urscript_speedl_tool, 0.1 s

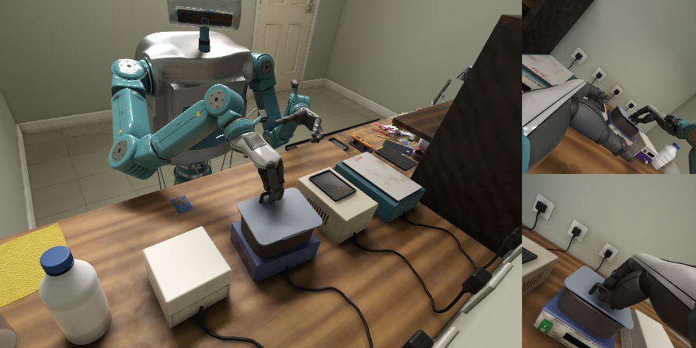R 76 398 450, 33 90 -27, 44 -40 -81, 0, tips 15 39 124, 22 50 125, 4 50 124. L 147 384 724, -60 -1 -80, -80 4 59, 96, tips 15 12 123, 21 -106 124, 4 -106 125. Camera 1433, 7 61 79, 99 -12 0

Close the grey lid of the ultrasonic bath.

speedl(in_tool([-0.004, -0.011, 0.010, -0.05, 0.00, 0.01]), a=5) # right
rq_move(255) # right
set_thumb([0.000, 0.000, 0.000]) # right
set_index([0.000, 0.000, 0.000]) # right
set_middle([0.000, 0.000, 0.000]) # right
speedl(in_tool([0.000, 0.000, 0.000, 0.00, 0.00, 0.00]), a=5) # left
rq_move(0) # left
set_thumb([0.000, 0.000, 0.000]) # left
set_index([0.000, 0.000, 0.000]) # left
set_middle([0.000, 0.000, 0.000]) # left
